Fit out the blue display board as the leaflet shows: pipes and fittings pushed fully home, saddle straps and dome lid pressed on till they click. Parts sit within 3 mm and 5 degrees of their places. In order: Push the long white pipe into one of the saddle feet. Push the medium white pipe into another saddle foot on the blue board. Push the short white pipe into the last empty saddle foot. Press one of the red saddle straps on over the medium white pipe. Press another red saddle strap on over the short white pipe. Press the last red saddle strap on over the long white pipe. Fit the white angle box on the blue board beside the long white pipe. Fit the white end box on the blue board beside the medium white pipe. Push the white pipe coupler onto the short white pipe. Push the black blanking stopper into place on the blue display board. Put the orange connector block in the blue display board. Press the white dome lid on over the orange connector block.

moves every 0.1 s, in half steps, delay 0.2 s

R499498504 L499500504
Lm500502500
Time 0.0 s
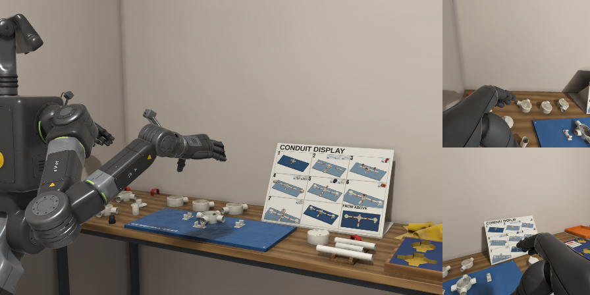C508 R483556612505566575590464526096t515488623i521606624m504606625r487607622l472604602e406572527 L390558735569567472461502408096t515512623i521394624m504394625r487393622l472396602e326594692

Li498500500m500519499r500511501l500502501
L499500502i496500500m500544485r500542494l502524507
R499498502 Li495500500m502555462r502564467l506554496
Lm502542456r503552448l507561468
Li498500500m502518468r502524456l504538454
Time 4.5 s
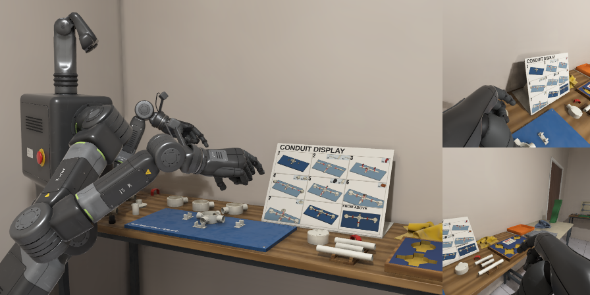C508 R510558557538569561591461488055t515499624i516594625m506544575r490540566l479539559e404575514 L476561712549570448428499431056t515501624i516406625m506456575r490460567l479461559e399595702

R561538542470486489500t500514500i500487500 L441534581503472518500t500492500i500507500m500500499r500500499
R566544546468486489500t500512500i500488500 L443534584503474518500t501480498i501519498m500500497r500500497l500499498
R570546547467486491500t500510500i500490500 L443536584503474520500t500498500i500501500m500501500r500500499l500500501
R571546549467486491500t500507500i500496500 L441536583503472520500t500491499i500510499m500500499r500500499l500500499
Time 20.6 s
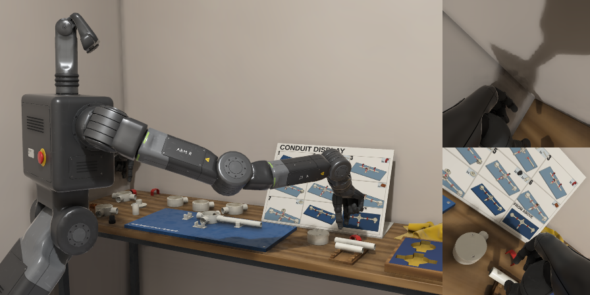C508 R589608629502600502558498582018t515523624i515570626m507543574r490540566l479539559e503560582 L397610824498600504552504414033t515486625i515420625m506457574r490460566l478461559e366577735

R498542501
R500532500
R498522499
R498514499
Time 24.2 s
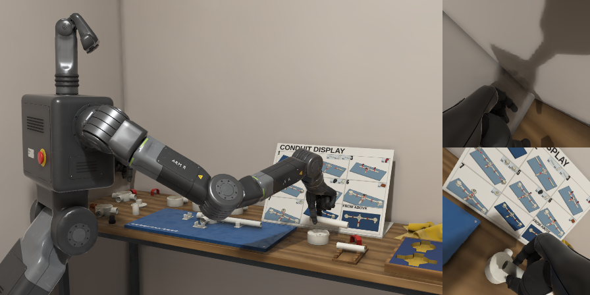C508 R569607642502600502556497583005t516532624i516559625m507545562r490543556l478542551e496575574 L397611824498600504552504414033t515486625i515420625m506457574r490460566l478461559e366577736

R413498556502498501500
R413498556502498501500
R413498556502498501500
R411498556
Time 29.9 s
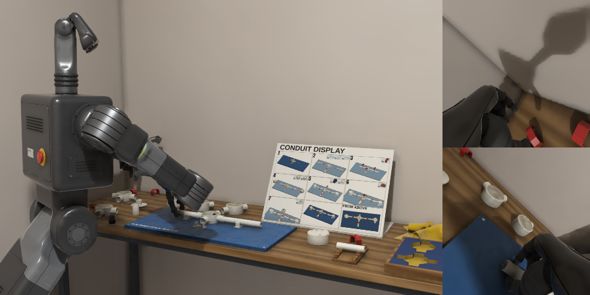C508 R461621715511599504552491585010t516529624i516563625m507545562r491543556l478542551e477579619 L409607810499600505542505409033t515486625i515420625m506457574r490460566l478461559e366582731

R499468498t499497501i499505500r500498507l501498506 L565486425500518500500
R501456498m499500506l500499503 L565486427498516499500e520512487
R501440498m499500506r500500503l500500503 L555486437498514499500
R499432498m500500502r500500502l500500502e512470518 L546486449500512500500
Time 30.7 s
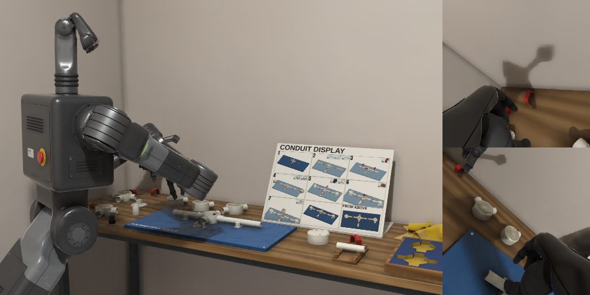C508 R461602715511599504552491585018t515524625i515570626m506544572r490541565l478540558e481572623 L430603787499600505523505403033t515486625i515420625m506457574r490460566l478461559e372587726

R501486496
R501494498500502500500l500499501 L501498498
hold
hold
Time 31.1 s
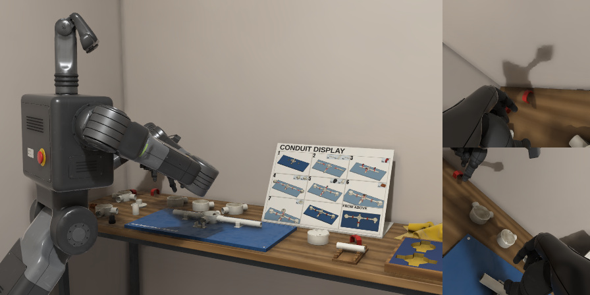C508 R461597715511599504553491585018t515524625i515570626m506544574r490540566l479540559e481570624 L431602786500600505523505403033t515486625i515420625m506457574r490460566l478461559e373587726

hold
hold
R501498496 L499496496
hold
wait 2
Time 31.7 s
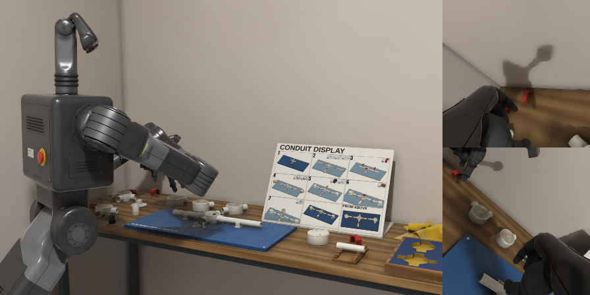C508 R462597715511599504553491584018t515524625i515570626m506544574r490540566l479539559e481570624 L431602786500600505523505403033t515486625i515420625m506457574r490460566l478461559e373587726

B501497500
L499496498 B506487500
B512474499
B517461499
B520453498
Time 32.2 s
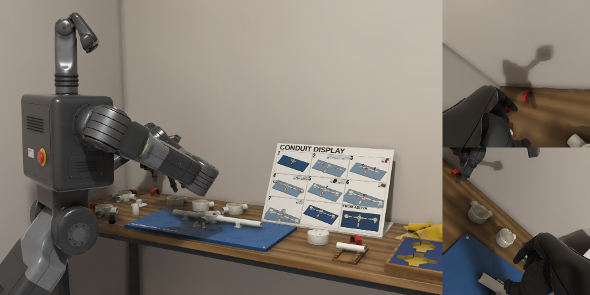C508 R464597713512599503553491584018t515524625i515570626m506544574r490540566l479539559e487570621 L433602784500600505523504403033t515486625i515420625m506457574r490460566l478461559e378587723

B522447498
B523446498
B521451499
B518459499
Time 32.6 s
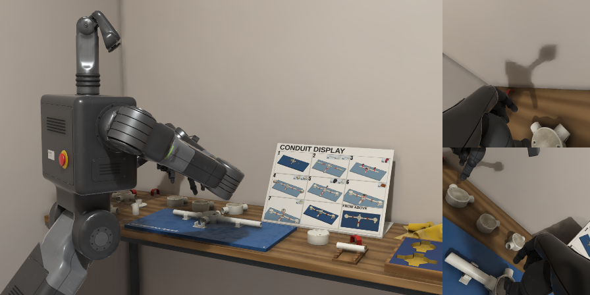C508 R486597700511599504554491584018t515524625i515570626m506544574r490540566l479539559e508570607 L456602771499600505522505403033t515486625i515420625m506457574r490460566l478461559e400587710

B514469499
B508482499
hold
hold
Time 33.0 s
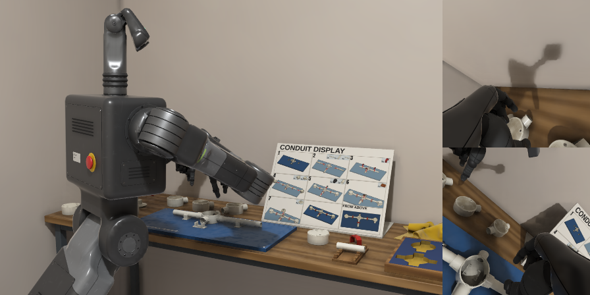C508 R501597691511599504554491584018t515524625i515570626m506544574r490540566l479539559e519570601 L471602762499600505522505403033t515486625i515420625m506457574r490460566l478461559e411587703

hold
hold
R505498495500500500500
R506498493
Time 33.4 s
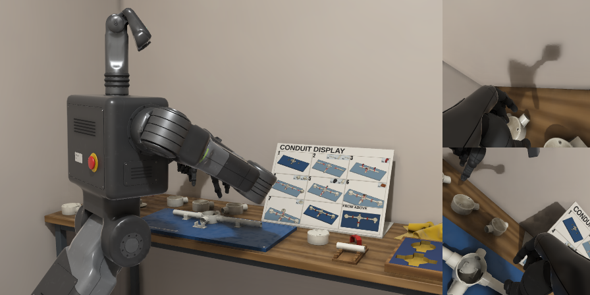C508 R501597691512599504554491584018t515524625i515570626m506544574r490540566l479539559e520570600 L471602762500600505522505403033t515486625i515420625m506457574r490460566l478461559e412587702

hold
hold
hold
hold
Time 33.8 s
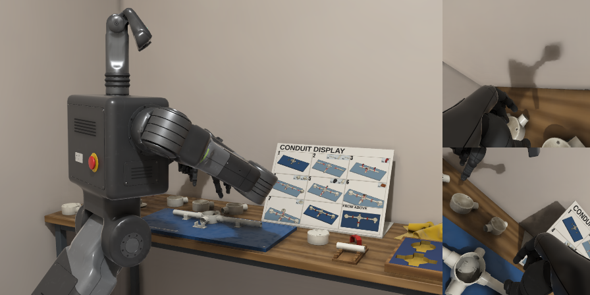C508 R502597690512599503554491584018t515524625i515570626m506544574r490540566l479539559e521570600 L472602761500600505522505403033t515486625i515420625m506457574r490460566l478461559e413587702

R509498490 L496498501501504502500
R520500481499500498500 L491498508503508503500
R535504466495500495500 L483500516505514505500
R546506455494500492500 L474504524506520508500
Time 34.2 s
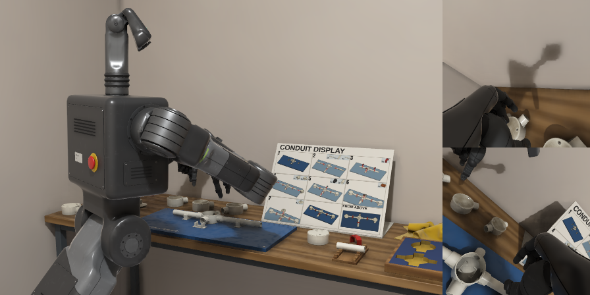C508 R503597689512599503554491584018t515524625i515570626m506544574r490540566l479539559e522570598 L471602762499600505520506402033t515486625i515420625m506457574r490460566l478461559e411587703

R565508441492500491500 L465506534507526510500
R575510434490500491500e543492437 L461506541509530513500
R579510429489498488500e542488433 L459504542511532513500
R579510429489498488500e536488431 L459504542511532513500
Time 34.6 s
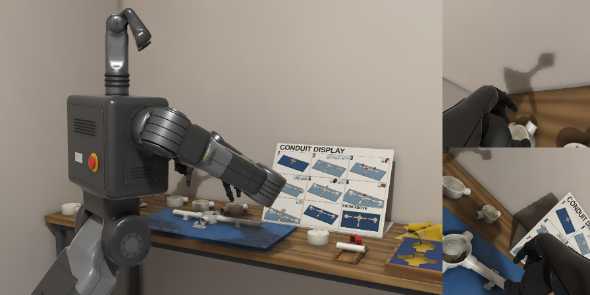C508 R513599680517599499553492584018t515524625i515570626m506544574r490540566l479539559e527570590 L466604768494599510506510401033t515486625i515420625m506457574r490460566l478461559e405586704

R579510429491500489500e532488430 L457502542509532513500
R579510429491500489500e529486429 L457502542509532513500
R580510429489500488500e524486430 L457504542511534513500
R580510429491500489500e520484431 L457504542511534513500
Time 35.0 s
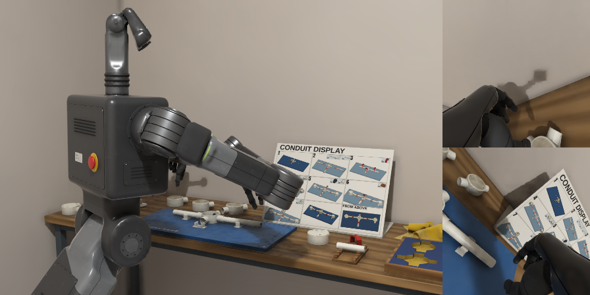C508 R531602665525596492552494585018t515524625i515570626m506544574r490540566l479539559e535568575 L457605778487597519480516403033t515486625i515420625m506457574r490460566l478461559e392582707

R579512429490500491500e517484432 L457504542511532513500
R581510427489500488500e513482431 L456502544511532513500
R579510429491500489500e508482436 L457504542509532513500
R579512429491500489500e506482435 L457506542509534513500
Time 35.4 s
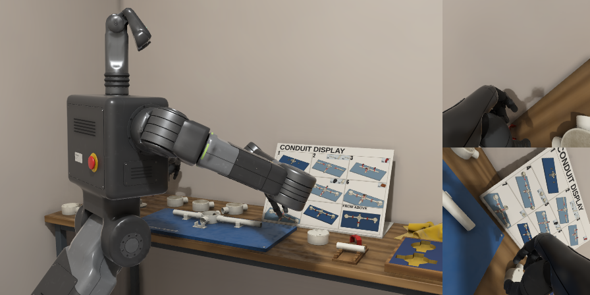C508 R551605647534593483551497586018t515524625i515570626m506544574r490540566l479539559e541563555 L446607790482593532452520415033t515486625i515420625m506457574r490460566l478461559e377574709

R579514429489498488500 L459514540511534513500
R578512431491498489500 L462516539511532513500
R568512438492500491500 L465514534509528511500
R556512449494500492500 L471512527506522508500
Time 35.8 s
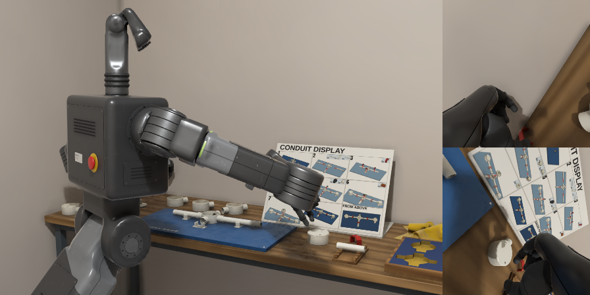C508 R569607632542588476550499586018t515524625i515570626m506544574r490540566l479539559e541560541 L437609800482589543430519431033t515486625i515420625m506457574r490460566l478461559e370566711

R540508463496500493500 L478510519505516505500
R523504477497500497500 L487504511503510503500
R512502489 L495500505
hold
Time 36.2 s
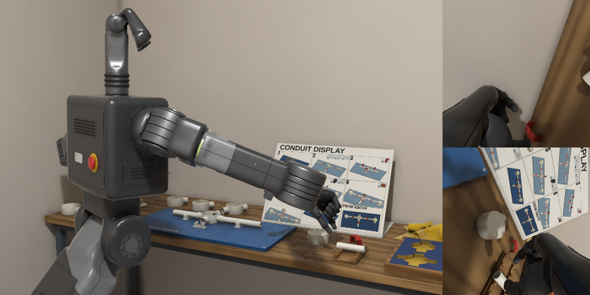C508 R580609622546584473550501586018t515524625i515570626m506544574r490540566l479539559e541558536 L431612806484586549419517444033t515486625i515420625m506457574r490460566l478461559e368562712

hold
hold
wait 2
R505508495
R511520491
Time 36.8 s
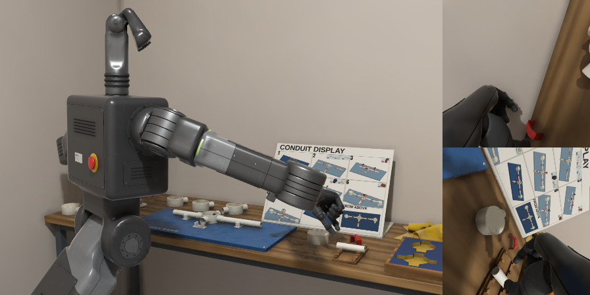C508 R581610621546584472550501586018t515524625i515570626m506544574r490540566l479539559e541558535 L431612806484585550419517445033t515486625i515420625m506457574r490460566l478461559e368562712

R518530487
R521536485501500498500e497504497
R520534487
R518528488
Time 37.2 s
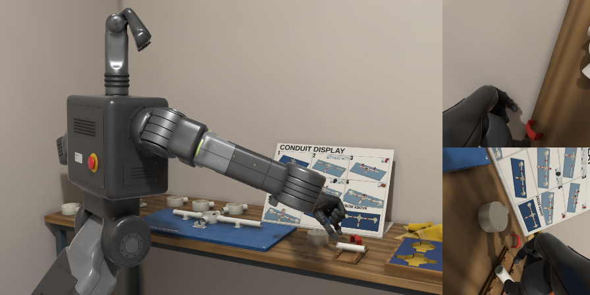C508 R584615620546584472550501586018t515524625i515570626m506544574r490540566l479539559e540560535 L431612806484585550419517445033t515486625i515420625m506457574r490460566l478461559e368562712

R511522491500500500500
R507514491
L499496498
hold
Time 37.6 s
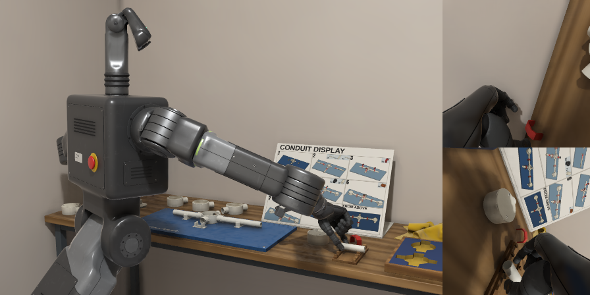C508 R587621617547584472551501586018t515524625i515570626m506544574r490540566l479539559e539561534 L431612806484585550419517445033t515486625i515420625m506457574r490460566l478461559e368562712

R501498498t500505500i500496500
Rt500507500i500494500
Ri500494500
Rt500500499
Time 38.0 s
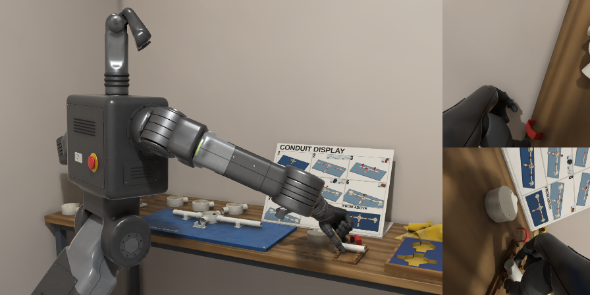C508 R587621617547584472551501586015t515526625i515568626m506544574r490540566l479539559e539561534 L431612806484585550419517445033t515486625i515420625m506457574r490460566l478461559e368562712

Rt500507498i501493498m500500499r500500499
Rt500511497i501489497m500500497r500500497l501500497
hold
Rt501509498m500500497r500500497
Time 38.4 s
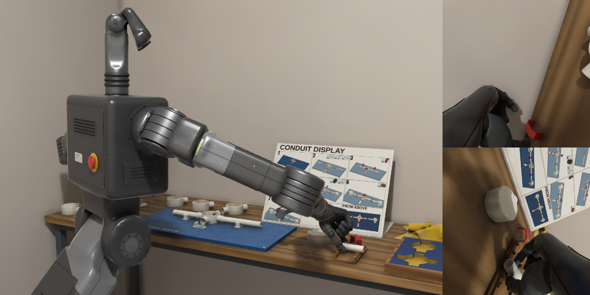C508 R587621617547584472551501586007t515531624i516562625m506544574r490540566l479539559e539561534 L431612806484585550419517445033t515486625i515420625m506457574r490460566l478461559e368562712

Rm500500497r500500497l501500497
Rm500500497r500500497
Rm500500497r500500497
R501496498m500500497r500500497l500500498
R501492498
